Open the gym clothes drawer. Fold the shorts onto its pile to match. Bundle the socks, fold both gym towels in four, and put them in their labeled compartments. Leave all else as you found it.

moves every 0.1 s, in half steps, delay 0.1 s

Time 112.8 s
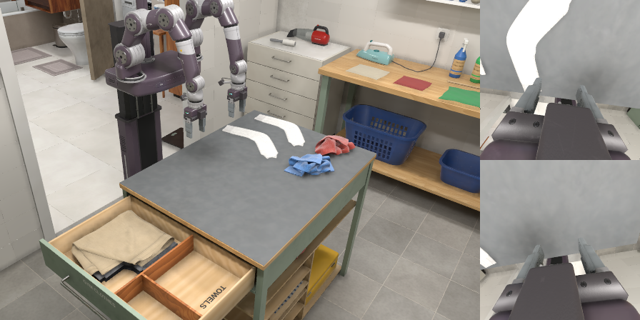C532 R462723669500600500437500423069e434602681 L506723723500600500437500422071e483602742

B511570500
B510568500
B509564500
B509559500
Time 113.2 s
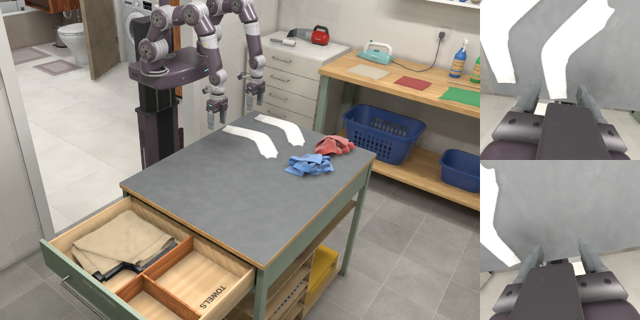C532 R484723690500600500437500423069e456602701 L528723744500600500437500422071e504602763

B508553500
L496498498 B507546500
B506538500
B505530500
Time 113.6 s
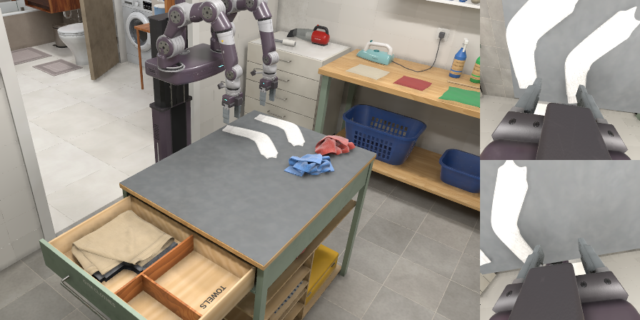C532 R500723704500600500437500423069e473602717 L544723759500600500437499422071e521602778

B503520500
B501510500
hold
hold
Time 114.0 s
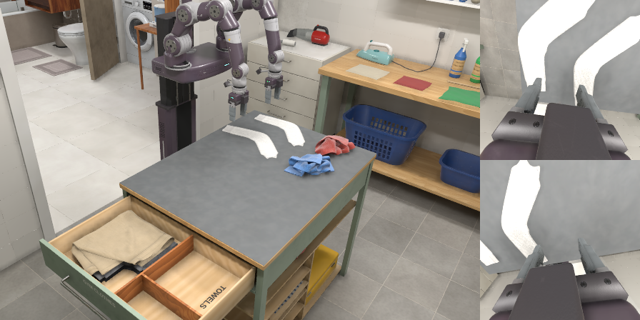C532 R506723710500600500437500423069e480602723 L550723764500600500437499422071e528602785

hold
hold
hold
hold
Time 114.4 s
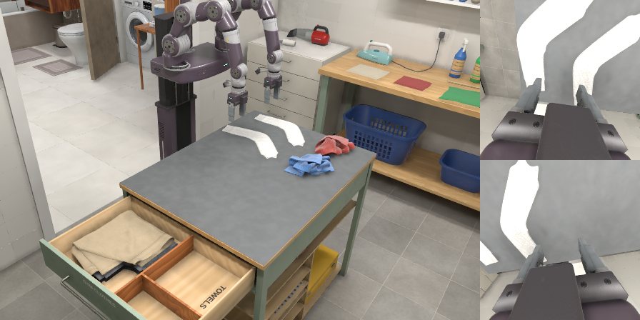C532 R505723709500600500437500423069e480602723 L549723763500600500437500422071e528602785

hold
hold
R500498502e494506505 Le496504504
R517502506500494498500 L497504508
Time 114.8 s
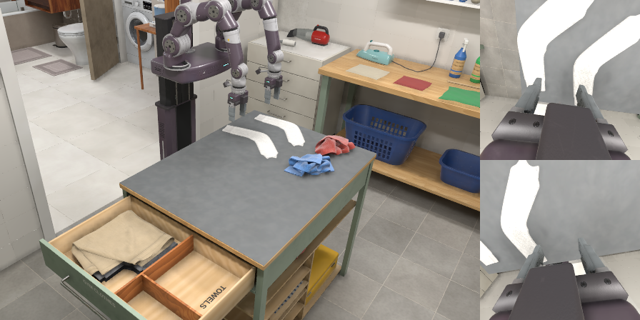C532 R505723709500600500437500423069e480602723 L549723763500600500437500422071e528602785

R537504513497490494497 L496508518500498500497
R560506518495484490500 L494514527500496500500
R575512523495480488500 L493520531500496500496
R581514525495478488500 L491522533500496500500
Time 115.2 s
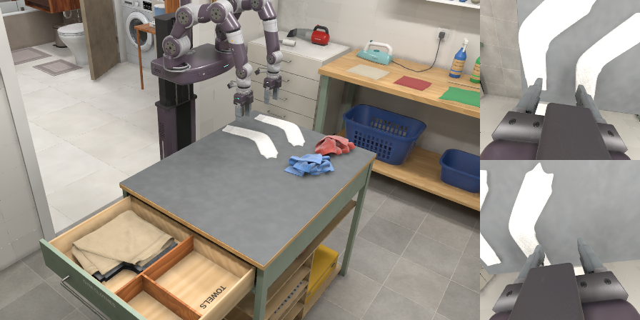C532 R515724712505600498444501417066e482604726 L548726767500600500439500421065e528604786

R580514523495478486496 L491524533500496500500
R578516523495476486500 L491524533500496500500
R576518523495476486500 L491524533500496500496
R573520523495478486500 L491524531500496498500
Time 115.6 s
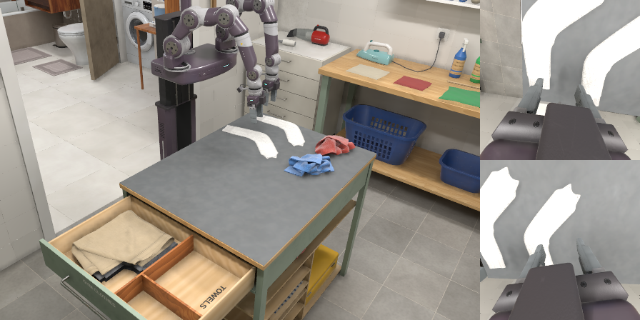C532 R532728717513599495458501409062e489610730 L547731774500600500441500419061e531606788

R572520521495478486496 L491524531500496498500
R570520521495476486500 L491524531500496500500
R568522522495476486500 L491526531500496500496
R566522520497478486500e517524506 L491526529502496500500e509524509
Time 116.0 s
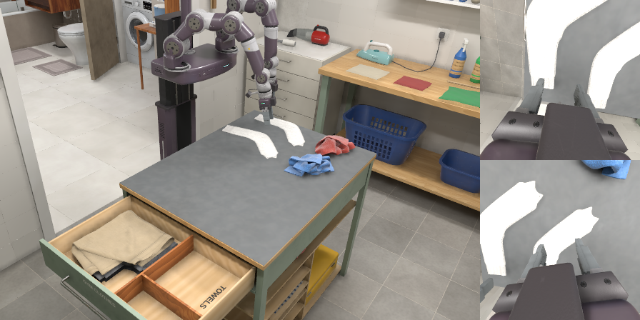C532 R547733721522597495474501403058e495618734 L546736780500600500443500418057e534610789

R564524518497480488496e518520502 L491526529502496500500e507526513
R562526518499482488500 L492526527500496500500e515524509
R562530520499484488497 L492526527500496500496e528524501
R560532518499484488500e511532505 L492528527500496500500e528526501
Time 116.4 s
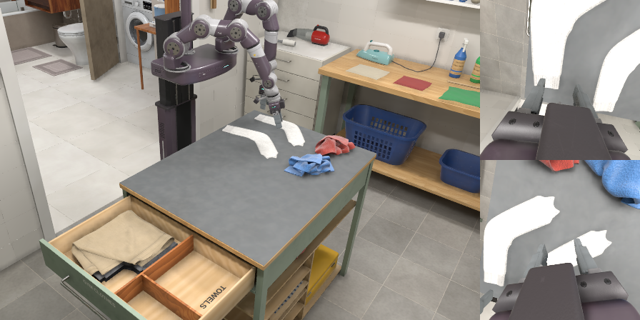C532 R561738725531595497488501401051e501626736 L544742786500600500446500416053e536615791

R558532519499484490500 L494528527e523528506
R556536519501484490500 L492530525500496498500
R554538519501484488495 L490530525500496498496
R552536515499484488500 L492528525500496500500
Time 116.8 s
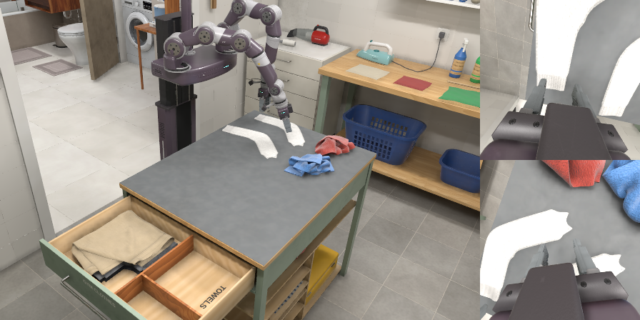C532 R573746729537593500499501400046e505638737 L543749792500600500448500414049e542621792

R547538514499484488500 L490530525500496500500
R539530512501486490500 L494524519
R527522508501490494500 L495516513
R512510503500496496500e492538501
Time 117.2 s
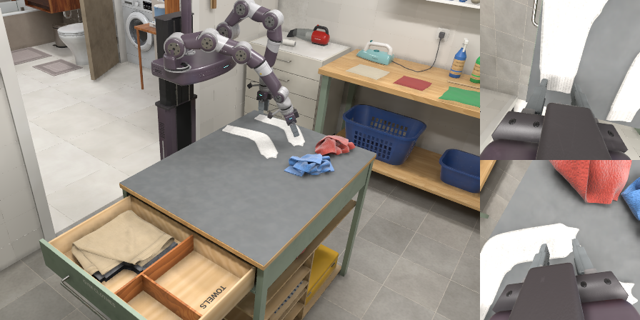C532 R582753732543590505510500400046e507652738 L542755796500600500450500413049e545627795

L496500500
hold
hold
hold
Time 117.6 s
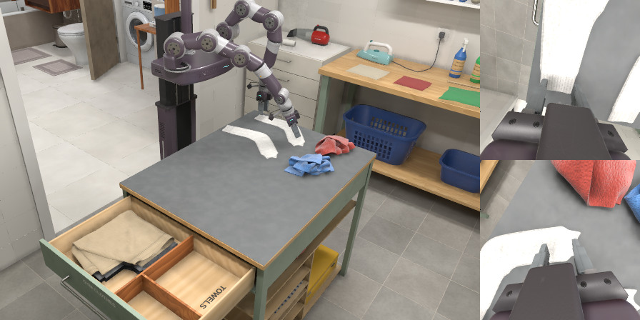C532 R583754733543590505511500401046e506656738 L542756797500600500450500413049e545628795

hold
hold
R496496498 L498498498
hold
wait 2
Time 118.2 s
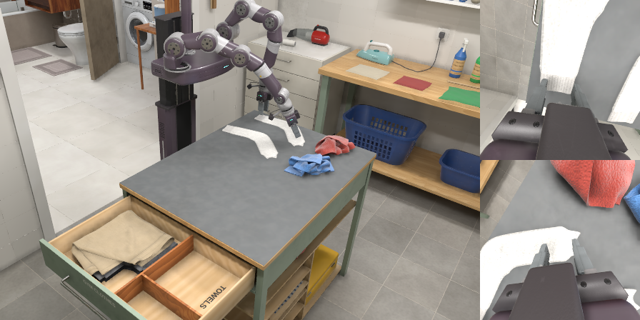C532 R583754732544590505511500401046e506656738 L542756797500600500450500413049e545628795

R502508500 L498506500
R508518499 L498516502
R512526499 L498526504
R512528499 L499528506
